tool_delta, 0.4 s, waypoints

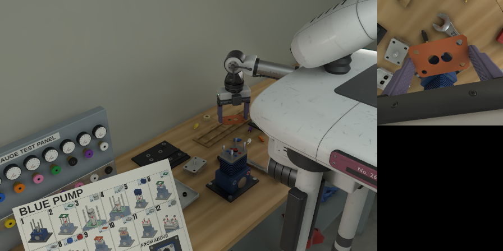R 139 744 1198, 0 100 1, 98 0 19, 85. Base. Camera 1751, -2 54 84, 100 3 0

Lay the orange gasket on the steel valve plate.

R368464476500499444495
